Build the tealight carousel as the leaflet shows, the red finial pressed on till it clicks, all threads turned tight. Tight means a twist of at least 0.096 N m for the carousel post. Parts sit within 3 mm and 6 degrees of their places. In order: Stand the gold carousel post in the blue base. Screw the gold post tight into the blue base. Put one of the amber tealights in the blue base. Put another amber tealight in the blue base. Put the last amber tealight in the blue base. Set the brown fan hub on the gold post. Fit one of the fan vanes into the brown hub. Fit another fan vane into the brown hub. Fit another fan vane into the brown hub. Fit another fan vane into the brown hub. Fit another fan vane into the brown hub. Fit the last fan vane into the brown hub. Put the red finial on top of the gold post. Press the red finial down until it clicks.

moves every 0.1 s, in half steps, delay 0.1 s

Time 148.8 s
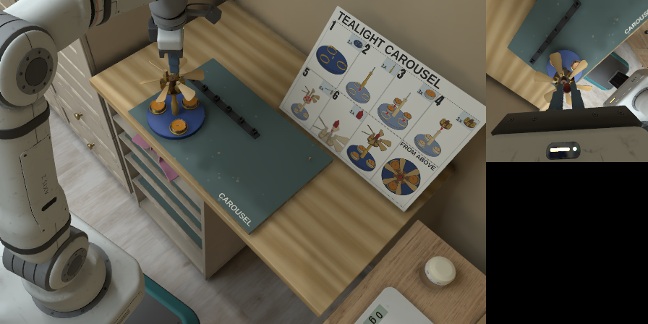C558 R471684427501600500505500400014e434597346

R497512503
hold
hold
R501500499
hold
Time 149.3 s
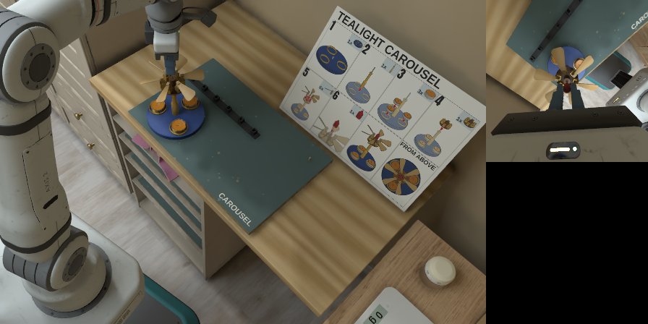C558 R470687429500600500505500400014e435597348

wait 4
R500502500
R500506500
R501510501
R501510501
R500512500
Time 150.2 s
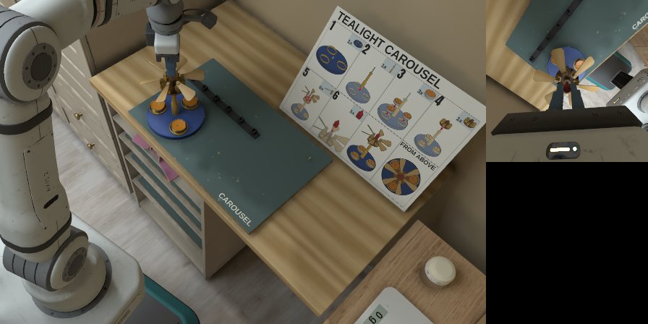C558 R470688429500600500505500400014e435597348

R500512500
R500512500
R500510500
R500508500
hold
